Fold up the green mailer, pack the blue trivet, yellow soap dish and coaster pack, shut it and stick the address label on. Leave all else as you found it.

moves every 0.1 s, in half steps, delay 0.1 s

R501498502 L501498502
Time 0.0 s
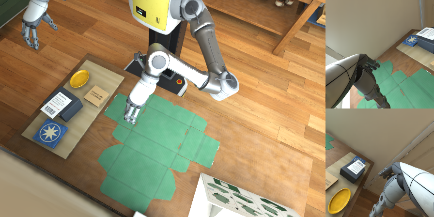C563 R394679419500600500446500416104t509490633i525612635m507613635r489613631e362661507 L491697350500600500554500584104t509510633i525388635m506387635r489387631e583691377

R501494502 L501494502
R501486502e500490498 L501486502e496490499
R500474502e500476498 L501474502e498476500
R500460502e500466498 L501460502e496464499
R501450502e501460496 L501450502e494458499
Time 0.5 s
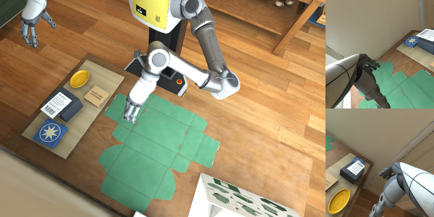C563 R394673419500600500446500416104t509490633i525612635m507613635r489613631e362656507 L491692351500600500554500584104t509510633i525388635m506387635r489387631e583686377

R501446502e501456494 L500446502e492454498
R501448502e501454496 L500448502e494454499
R501454502e500456498 L501454502e498456500
R501458502e500460498 L501456502e498458500
R500456502e500460498 L501456502e496458499
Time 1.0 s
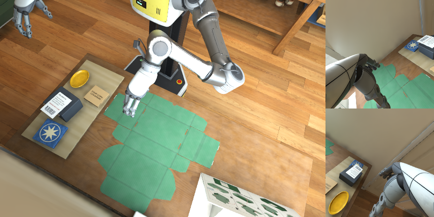C563 R394661419500600500446500416104t509490633i525612635m507613635r489613631e363644507 L491679351500600500554500584104t509510633i525388635m506387635r489387631e582673377

R500458502e500462498 L500456502e496460499
R501458502e501462496 L501458502e496462499
R501460502e501464496 L501460502e496464499
R501462502e500466498 L502462500e496466499
R501464502e500468498 L500464502e496466499
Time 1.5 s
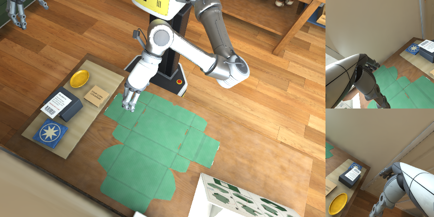C563 R394650419500600500446500416104t509490633i525612635m507613635r489613631e363633507 L491669350500600500554500584104t509510633i525388635m506387635r489387631e582663377

R501466502e500470498 L500464502e496468499
R501468502e501472496 L501466502e498470500
R501470502e500474498 L501468502e498472501
R501460502e501464496 L501462502e496464499
R501460502e500464498 L501462502e496466499
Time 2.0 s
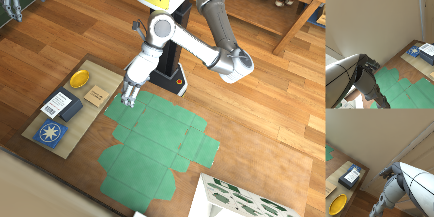C563 R394643419500600500446500416104t509490633i525612635m507613635r489613631e363627507 L491661350500600500554500584104t509510633i525388635m506387635r489387631e582656377

R500464502e500470498 L501464502e496468499
R500474502e499476498 L501474502e498474501
R501484502e498482500 L500484502e500480502
Le496496501
L501498502
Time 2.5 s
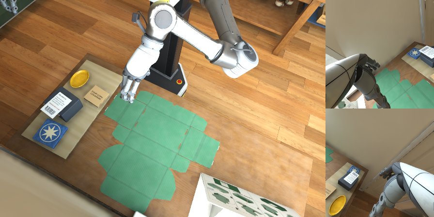C563 R394636419500600500446500416104t509490633i525612635m507613635r489613631e362618507 L491655350500600500554500584104t509510633i525388635m506387635r489387631e582648377

hold
hold
hold
B500503501
B499511502
B497523504
